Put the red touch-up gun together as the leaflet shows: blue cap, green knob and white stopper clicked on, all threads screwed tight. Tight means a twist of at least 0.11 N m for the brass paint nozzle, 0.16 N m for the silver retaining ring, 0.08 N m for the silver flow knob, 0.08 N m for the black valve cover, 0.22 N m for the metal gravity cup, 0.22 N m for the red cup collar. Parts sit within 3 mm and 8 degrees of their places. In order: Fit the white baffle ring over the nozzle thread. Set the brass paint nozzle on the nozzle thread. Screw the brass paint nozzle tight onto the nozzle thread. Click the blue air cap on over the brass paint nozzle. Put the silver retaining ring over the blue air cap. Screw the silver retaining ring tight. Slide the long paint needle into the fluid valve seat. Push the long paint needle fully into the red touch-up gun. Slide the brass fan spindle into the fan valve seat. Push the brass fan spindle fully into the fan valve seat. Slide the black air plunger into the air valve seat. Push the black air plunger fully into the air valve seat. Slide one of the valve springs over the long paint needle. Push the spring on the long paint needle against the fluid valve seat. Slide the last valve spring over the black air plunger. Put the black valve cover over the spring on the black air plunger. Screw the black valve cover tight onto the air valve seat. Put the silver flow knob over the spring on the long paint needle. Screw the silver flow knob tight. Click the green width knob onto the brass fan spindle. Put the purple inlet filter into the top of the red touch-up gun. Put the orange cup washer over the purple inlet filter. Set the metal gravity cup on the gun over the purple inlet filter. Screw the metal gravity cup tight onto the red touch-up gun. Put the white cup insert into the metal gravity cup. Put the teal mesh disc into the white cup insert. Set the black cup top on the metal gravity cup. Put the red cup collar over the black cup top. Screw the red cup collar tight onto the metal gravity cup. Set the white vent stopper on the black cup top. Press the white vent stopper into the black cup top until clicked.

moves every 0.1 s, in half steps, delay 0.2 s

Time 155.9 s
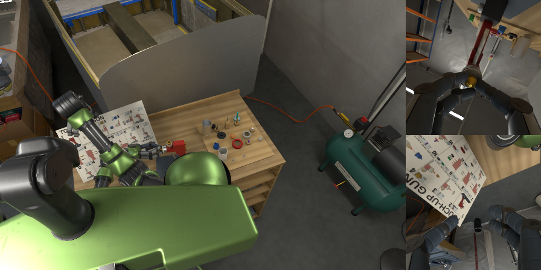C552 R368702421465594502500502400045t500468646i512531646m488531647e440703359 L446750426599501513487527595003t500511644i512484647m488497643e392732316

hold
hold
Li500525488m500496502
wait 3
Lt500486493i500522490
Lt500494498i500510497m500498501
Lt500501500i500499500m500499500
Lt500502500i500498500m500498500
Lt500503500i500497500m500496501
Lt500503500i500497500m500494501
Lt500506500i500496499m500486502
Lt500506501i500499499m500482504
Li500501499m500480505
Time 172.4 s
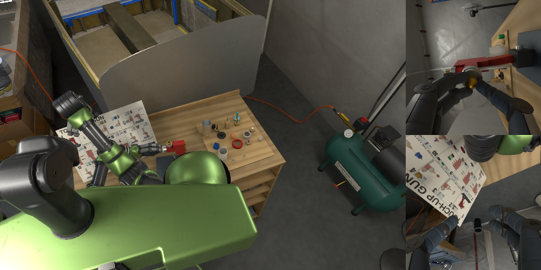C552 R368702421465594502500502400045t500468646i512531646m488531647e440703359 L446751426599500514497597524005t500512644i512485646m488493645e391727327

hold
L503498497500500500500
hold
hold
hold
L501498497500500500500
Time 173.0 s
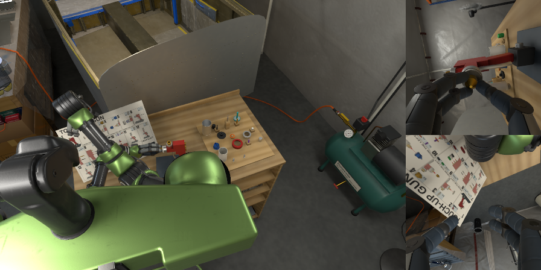C552 R368702421465594502500502400045t500468646i512531646m488531647e440703359 L446751426599500513497597525005t500512644i512485646m488493645e391727327

hold
hold
Lm500509496
L501498497500500500500
hold
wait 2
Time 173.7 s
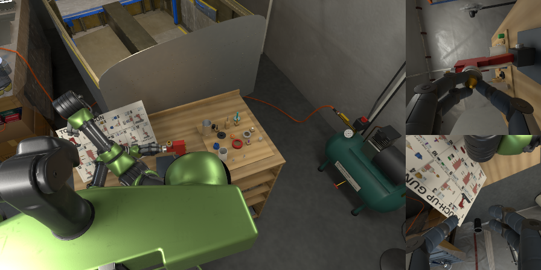C552 R368702421465594502500502400045t500468646i512531646m488531647e440703359 L446751426599500513497597524005t500511644i512485646m488493645e391726328

hold
Lt500489495i500512495m500505498
Lt500499500i500501500m500501500
Lt500501500i500499500m500499500
Lt500503500i500498500m500497500
Lt500503500i500498500m500496500
Li500498500
Lt500501500
hold
Lt500499500
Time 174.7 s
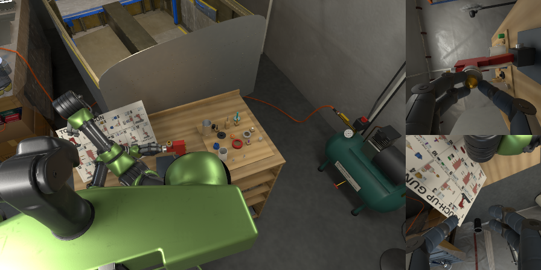C552 R368702421465594502500502400045t500468646i512531646m488531647e440703359 L446751426599500513497597524014t500515644i512481647m488488645e391726328

Lm500500499
L500498496
L495500494503500501500
L485500491503500503500
L474500490i500501500
L467500491
L465498491t500501500m500497501
L471498493t500503501m500496502
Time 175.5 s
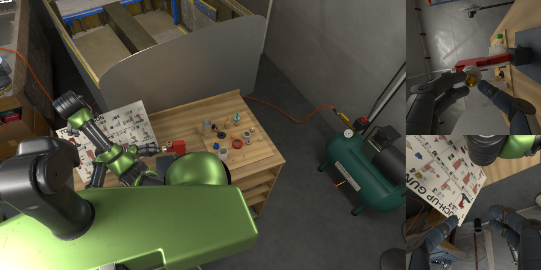C552 R368701421465593502500502400045t500468646i512531646m488531647e440703359 L443752424599501513496597525013t500515644i512482647m488487645e390727326

Lt500504501m500495502
hold
hold
Li500499500
Lm500499500
R500496496 L499498498t500504500i500496500m500496500
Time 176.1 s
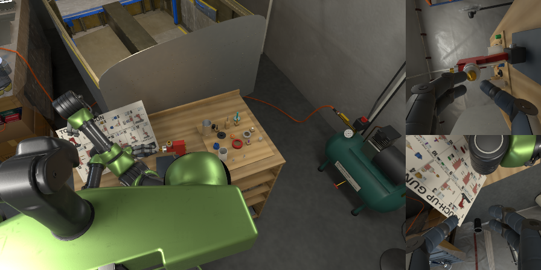C552 R368701421465594502500502400045t500468646i512531646m488531647e440703359 L439751424599501513496597525019t500519645i512482647m488483647e389727326

R496482486495494509500 L481498497502502504500t500507500i500493500m500493500
R490462472489486516500 L459494496503504507500i500494500
R483438453485474524500 L445490500506512519500
R480422436480466529500 L443484506510518533500m500498500
R485404421478458534500 L445478514512526547500
R493392411479452536500 L445472520513528558500
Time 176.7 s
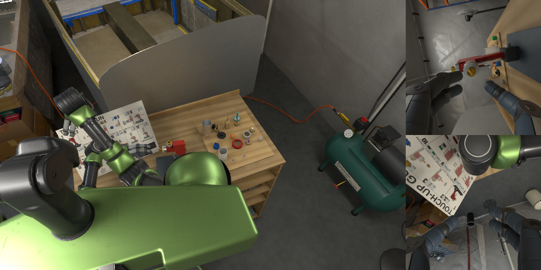C552 R365693414455589491512496401045t500468646i512531646m488531647e440702361 L431751424599509508489595529033t500525645i512475647m488476647e387726328

R512380409483450540500 L444468523511530563500
R530374421486454541500 L443466523511530568500
R554380463494474544500 L443464523509528568500
R570394515500498544500 L446464522507526569500
R578426571506526539500 L452466519505526570500
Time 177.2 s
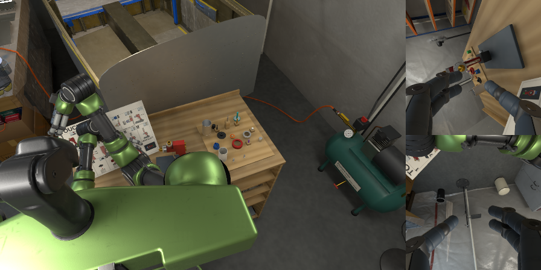C552 R366669398439571465544493410045t500468646i512531646m488531647e443699367 L418746428586551491457580542033t500526645i512475647m488475647e386718341

R575452604508546532500 L460470518504526568500
R570474613509552525500 L470480511502528569500
R565484607508550518500 L478488505502528567500
R558482581509540516500 L482490499500528568500
R550478559508530514500 L483486497499528566500
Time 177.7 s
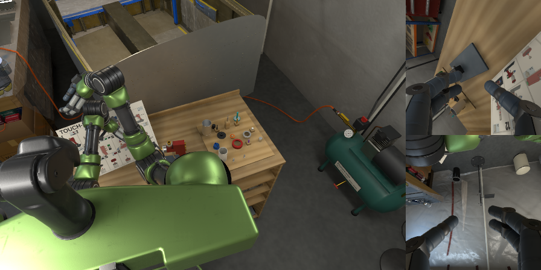C552 R381658417418557488519506402045t500468646i512531646m488531647e454703372 L409742432548585480434551555033t500526645i512475647m488475647e392710350

R534482531505518511500 L479470496497524563500
L475454498495520557500
R505496502 L473444499495512548500
L473442499495508537500
L481458497498502525500
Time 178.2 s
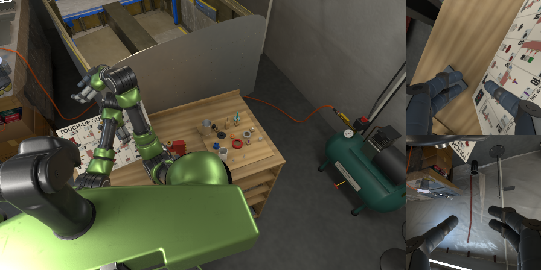C552 R387656426414551501504509401045t500468646i512531646m488531647e458705373 L403736432504596473428522566033t500526645i512475647m488475647e402705353

L489474496
L497490497500500504500
hold
hold
hold
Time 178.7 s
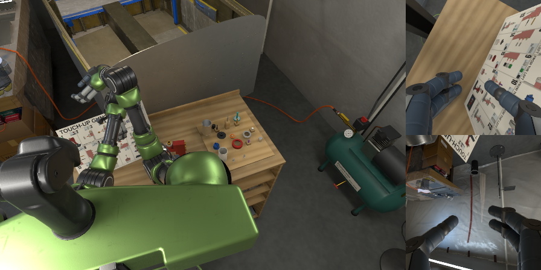C552 R387656426414551501504509401045t500468646i512531646m488531647e458705373 L401730432494596472427515566033t500526645i512475647m488475647e403703355

hold
hold
R498500495 L498500496
hold
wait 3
B500499500
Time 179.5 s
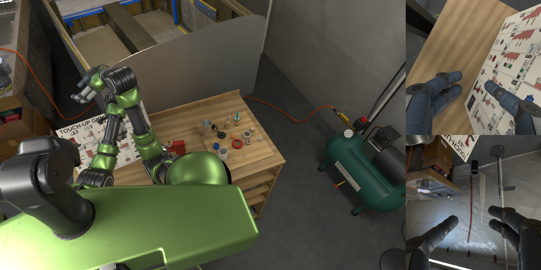C552 R387656425414551501504509401045t500468646i512531646m488531647e458705373 L400730432494596472427515566033t500526645i512475647m488475647e403703355

B501493498
B502485496
B503476495
B503468493
B504459491
B505452489
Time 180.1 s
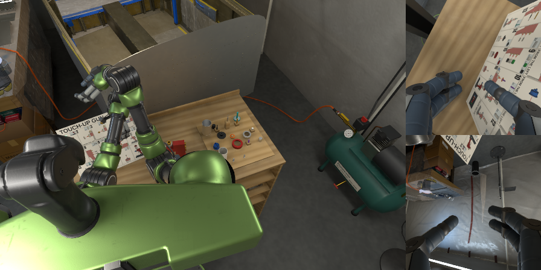C552 R393656428414551502503510401045t500468646i512531646m488531647e467705376 L407730434494596472427515567033t500526645i512475647m488475647e413703359

B506446488
B507441486
B507437486
B507434485
B507432484
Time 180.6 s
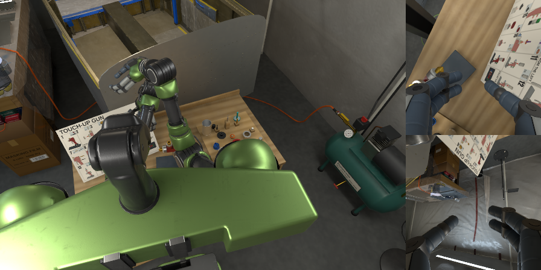C552 R426656441414551506499510400045t500468646i512531646m488531647e498705386 L440730446493596472430515570033t500526645i512475647m488475647e442703371

B507431484
B507431484
B507432484
B507434485
B507438486
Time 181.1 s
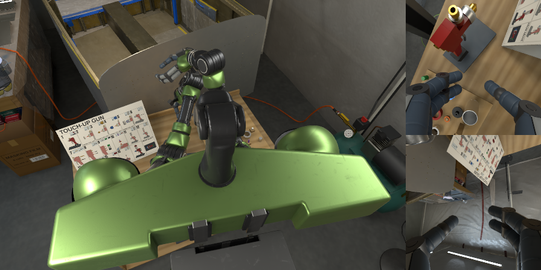C552 R468656455415551510493509401045t500468646i512531646m488531647e537705396 L482730459491596473434515574033t500526645i512475647m488475647e481703384

B507442487
B506448488
B505454490
B504461491
B503469493
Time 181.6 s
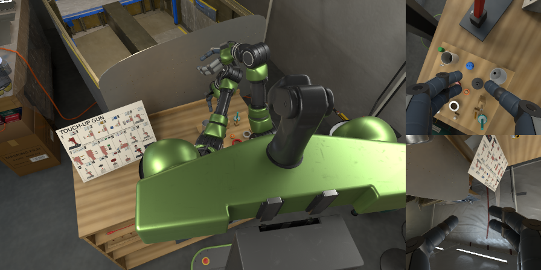C552 R505656465415551514489509401045t500468646i512531646m488531647e569705402 L519730469489596473438515577033t500526645i512475647m488475647e512703393

B502478495
B502486497
hold
hold
hold
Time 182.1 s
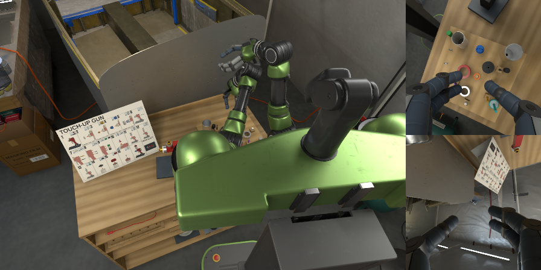C552 R521656468415551516487509401045t500468646i512531646m488531647e580705405 L535730472489596473439515578033t500526645i512475647m488475647e524703396

hold
hold
hold
hold
hold
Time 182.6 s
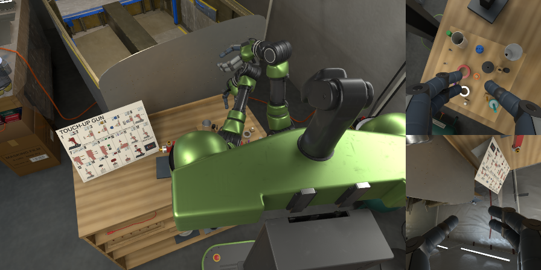C552 R520656468416551516487510401045t500468646i512531646m488531647e580705405 L534730472489596473439515578033t500526645i512475647m488475647e524703396

hold
hold
hold
hold
L498502496
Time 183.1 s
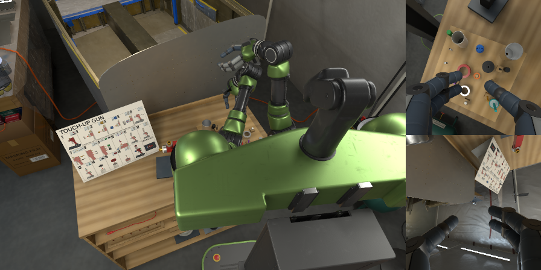C552 R520656469416551516487509401045t500468646i512531646m488531647e581705405 L534730472489596473439515578033t500526645i512475647m488475647e524703396

L493518490506492499500
L486540482513482499500
L474564470521472497500
L463578462526464495500
L454586451528454494500
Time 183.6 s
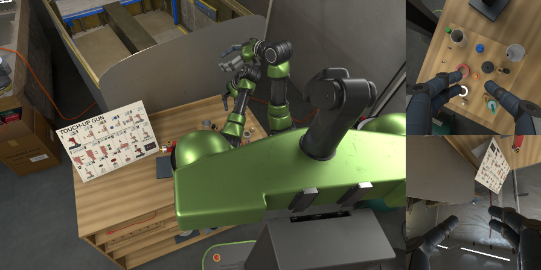C552 R520656469416551516487509401045t500468646i512531646m488531647e581705405 L532736471492597478433511574033t500526645i512475647m488475647e522708392

L449588444529446496500
L445586441527440497500
L446586443521436497500
L452588451514440498500
L461594463509448500500
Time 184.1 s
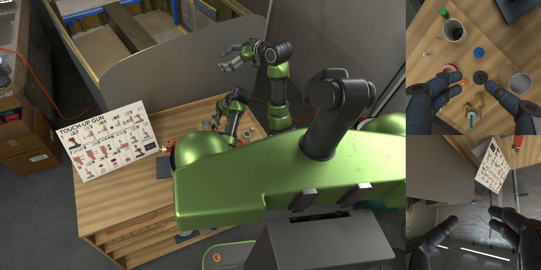C552 R520656468416551516487509401045t500468646i512531646m488531647e581705405 L522754460500600496411502545033t500526645i512475647m488475647e514723375

L475592478505466502500
L488584488
L496568495
L500552496
L501530497
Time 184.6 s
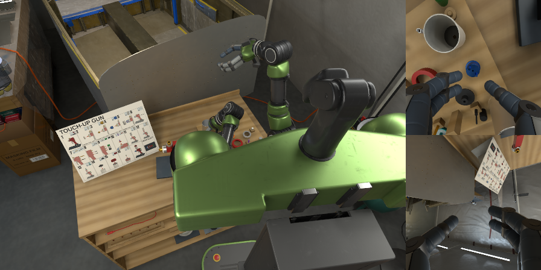C552 R520656469416551516487509401045t500468646i512531646m488531647e581705405 L517772456500600500402500522033t500526645i512475647m488475647e511727369

hold
hold
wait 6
L500508500498494501500
L500520500498490501500
L498530501498490501500
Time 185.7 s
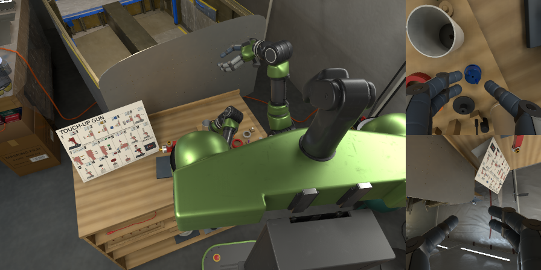C552 R520656468416551516487509401045t500468646i512531646m488531647e581705405 L517776456500600500402500522033t500526645i512475647m488475647e511727369

L499534498500492500500
L499530498
L501526497
L501520497
L499514498
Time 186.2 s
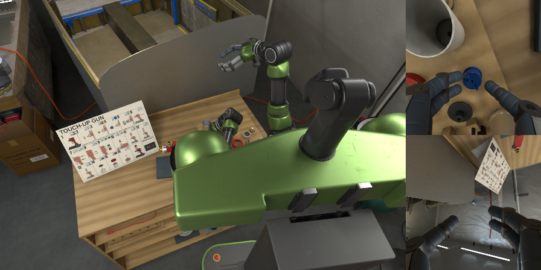C552 R520656469416551516487509401045t500468646i512531646m488531647e581705405 L517783456500600500401500516033t500526645i512475647m488475647e511727370

L499508498
hold
hold
hold
Lt500497500i500504500m500504500
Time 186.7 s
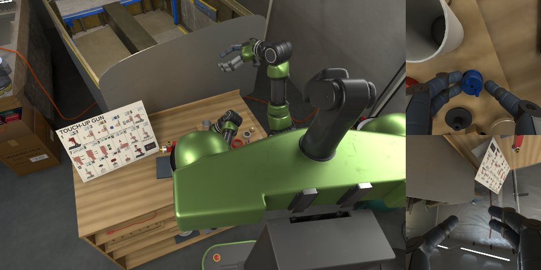C552 R520656469416551516487509401045t500468646i512531646m488531647e581705405 L517785456500600500401500516033t500526645i512475647m488475647e511727370

Lt500496500i500505500m500505500
Li500505500m500505500
Lt500496500i500505500m500505500
Lt500496500i500504500
Lt500500501i500501500m500501500
Lt500490496i500508497m500508497
Lt500479490i500516493m500516493
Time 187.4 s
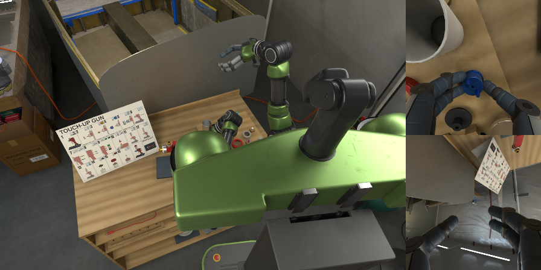C552 R520656468416551516487509401045t500468646i512531646m488531647e581705405 L517785456500600500401500516024t500522646i512480647m488481647e511727370

Lt500474487i500520491m500520491
Li500521491m500520491
Li500522491m500522491
Lt500476489
hold
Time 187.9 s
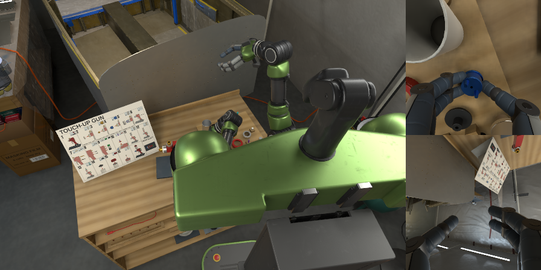C552 R520656468416551516487509401045t500468646i512531646m488531647e581705405 L517785456500600500401500516019t500518644i512481646m488482646e511727370

hold
Rt500505500i500495500m500495500 L495478502498502495500
L486456508494506487500
Rt500506500m500495500 L465434520489512476500
R498502496498500501500t500506500i500495500m500495500 L445426529486520464500
R489520494491498504500t500506500i500495500m500495500 L418416537486528454500
R476544491481496506500t500506500m500495500 L397408535488534448500
R463574486469494509500t500506500i500495500m500495500 L379404528493538446500
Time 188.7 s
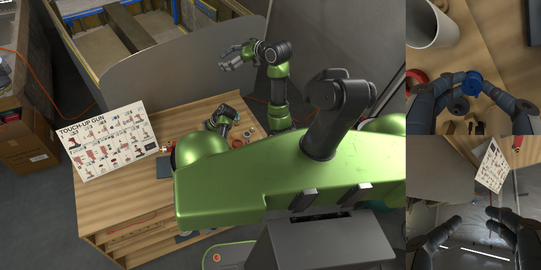C552 R520656468415551516487509401032t500476646i512525646m488525647e581705404 L511775460514599493404515523019t500518644i512481646m488482646e505724375

R458596479459492512500t500506500i500495500m500495500 L369408517500540447500
R456614471449492514500t500506500m500495500 L362414505507538451500
R459630466441494515500t500506500i500495500m500495500 L357422494512536453500
R462640458435496516500t500505500i500495500m500495500 L354430482515534456500
R464644455432498515500i500495500m500495500 L354440471521530458500
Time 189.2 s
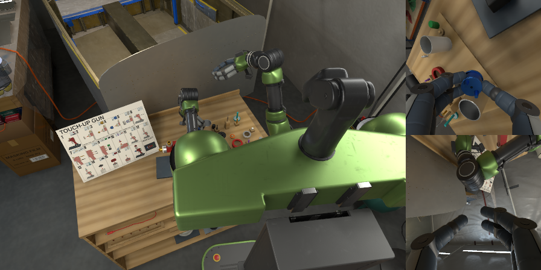C552 R512673465411546499492482402016t500485646i512518646m488518647e583713397 L486757464546587482426548546019t500518644i512481646m488482646e487718383

R468644448430502516500i500495500m500495500 L355448460523526459500
R469642446428504515500i500498500m500499500 L354456449525522458500
R473642440428506515500t500506498i500497499m500496499 L356468433526516455500
R474640437428508515500t500501500i500498500m500498500 L361478420528508450500
R478638435427510513500t500505498i500496499m500496499 L372492404527500444500
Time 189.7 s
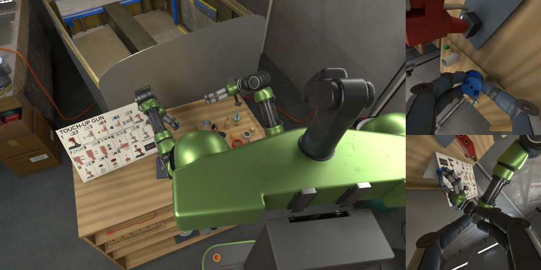C552 R504703455407530480496437423006t500489646i512512646m488512647e587723385 L456745458567572482454559567019t500518644i512481646m488482646e466713381

R477636434429514512500t500497501i500499501m500499501 L385504396525490438500
R479634433428516510500 L407516390519482435500
R478632431430518509500t500497501 L430528391511476432500
R474622433433518508500 L458534401501472434500
R466610439441518505500 L482536416495474439500
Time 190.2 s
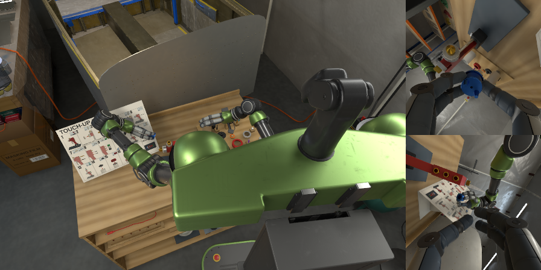C552 R498732442403509478499406465003t500490645i512510647m488510647e592730371 L431744438592540496477561576019t500518644i512481646m488482646e449712368

R455580452457514502500 L509532437491478449500
R443550466474508501500 L528524459492484462500
R445520481 L541514479495490478500
R456506489 L545506493
R473500494 L534500498
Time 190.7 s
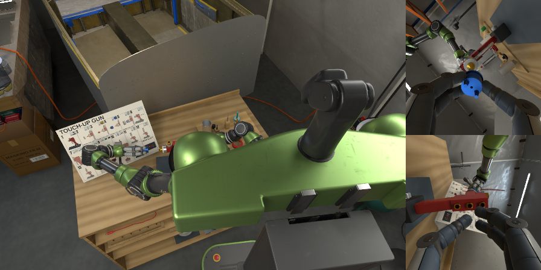C552 R489750431401500487500400499004t500489646i512510647m488510647e591732366 L429750424599502512490570571019t500518644i512481646m488482646e448716360

hold
L508496499t500477489i500523490m500522490
hold
hold
hold
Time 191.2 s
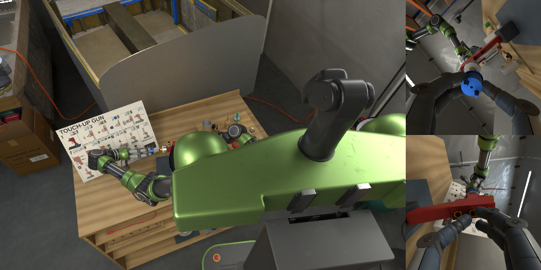C552 R484751431401500487500400500004t500489646i512510647m488510647e589731367 L434751424599500513491570570019t500518644i512482646m488482646e451719358

hold
R506498499 L504498498
hold
hold
L504498498
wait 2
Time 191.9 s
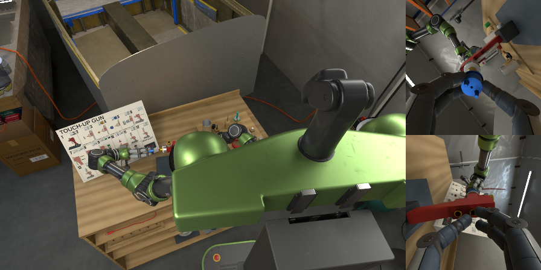C552 R484751431401500487500400500004t500489646i512510647m488510647e589731367 L434751424599500513491570570019t500518644i512482646m488482646e451719358

L505498498
L510498498
L514496498502500499500
L515496500
L515496500
L515498500502500499500
L514498498503500501500
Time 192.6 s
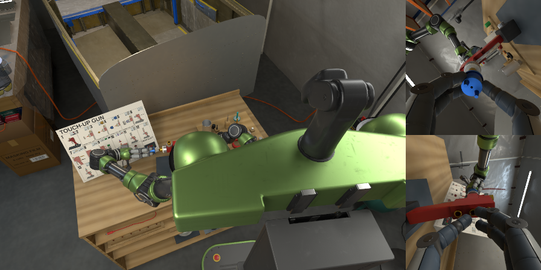C552 R484751431401500487500400500004t500489646i512510647m488510647e589731367 L436751424599500513491570571019t500518644i512482646m488482646e453720357

L514498498
L516498497503500501500
L517496499
L515496500
L513496499502500499500
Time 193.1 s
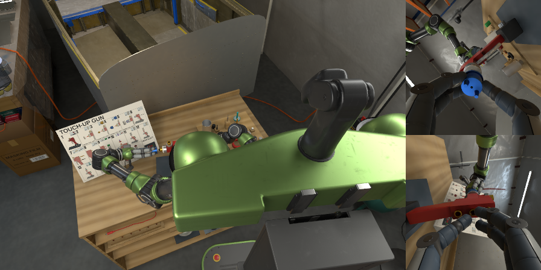C552 R484751431401500487500400500004t500489646i512510647m488510647e589731367 L439751424599500513491569572019t500518644i512482646m488482646e456722356

L511498500
L510498498
L511498500
L513498499
L515498500
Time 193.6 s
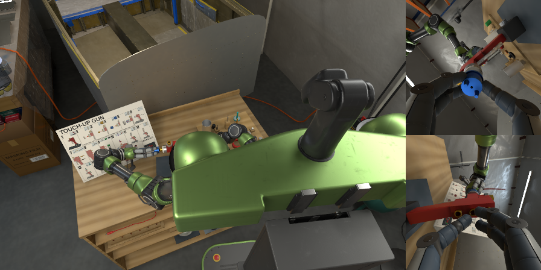C552 R484751431401500487500400500004t500489646i512510647m488510647e589731367 L441751425599499513491568572019t500518644i512482646m488482646e457723356

L518498501
L518498501
L518498501
L517498499t500478490
L515498500
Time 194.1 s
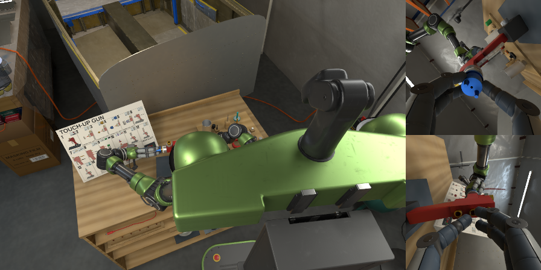C552 R484751431401500487500400500004t500489646i512510647m488510647e589731367 L444751425599499513491569572019t500518644i512482646m488482646e460724355

L513498499
L501498497
L501498497
hold
hold
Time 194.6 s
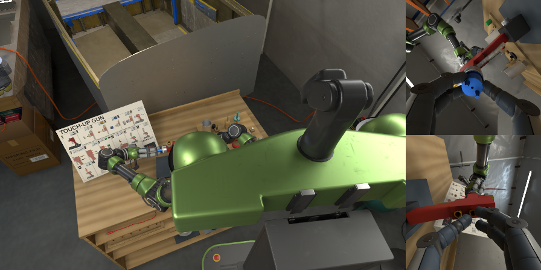C552 R484751431401500487500400500004t500489646i512510647m488510647e589731367 L445751425599499513491568572019t500519644i512482646m488483645e460725355

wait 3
L505498498
L506498499
L508498499
hold
L508496499
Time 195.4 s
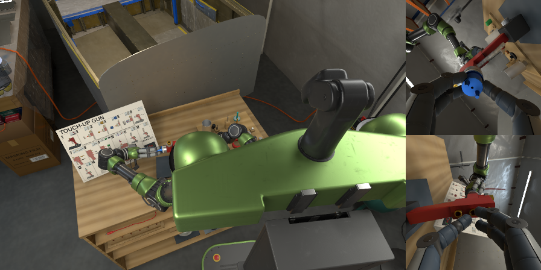C552 R484751431401500487500400500004t500489646i512510647m488510647e589731367 L445751425599499513491568572019t500519644i512482646m488483645e461725355

hold
hold
L508498499
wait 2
R499498498
R494498496
R489498496
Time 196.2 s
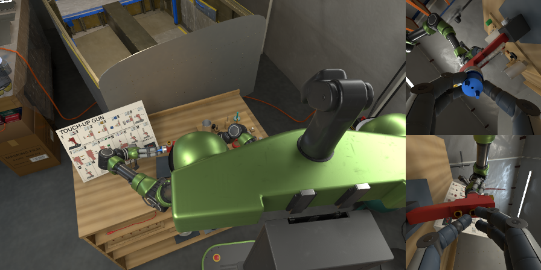C552 R484751431401500487500400500004t500489646i512510647m488510647e589731367 L445751425599499513491568572019t500519644i512482646m488483645e461725355

R489498496
hold
hold
R501498497
R499498498
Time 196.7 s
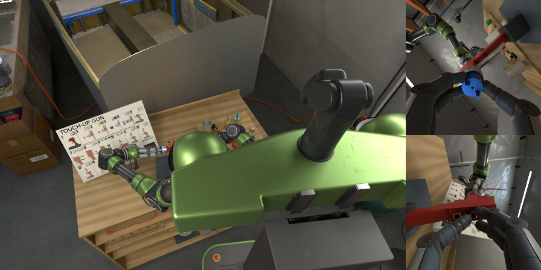C552 R482751430401500487500400500004t500489646i512510647m488510647e588731367 L445751425599499513491568572019t500519644i512482646m488483645e461725355

R497498497
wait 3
R501498497
R498498496
R497498497
hold
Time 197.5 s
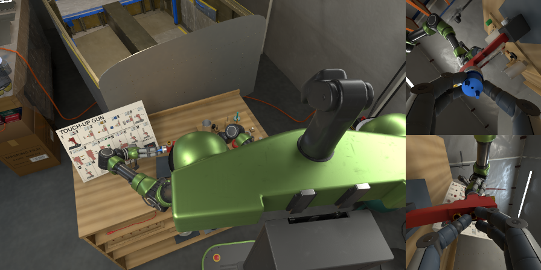C552 R481751430401500487500400500004t500489646i512510647m488510647e588731368 L445751425599499513491568572019t500519644i512482646m488483645e461725355

R497496497
Rm500501499
R494496496i500499499
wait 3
L511498500t500472487i500525488m500524489
L515498500t500469484i500528486m500527487
L522498501t500468483i500529486
Ri500499500 L525498502
L527498501m500527487
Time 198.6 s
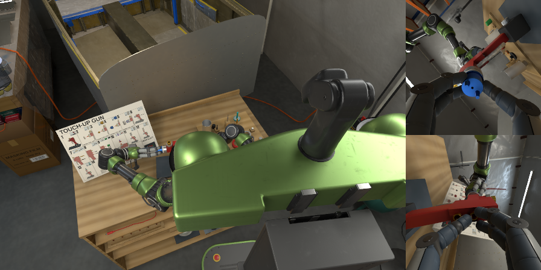C552 R481751430401500487500400500004t500489645i512510646m488510646e588731368 L445751425599499513491568572019t500519644i512483645m488483645e461725355

L527498501t500467481i500527488m500527488
Rt500504499i500497499m500497499 L529498500500500500500
Rt500504498
hold
Ri500497499
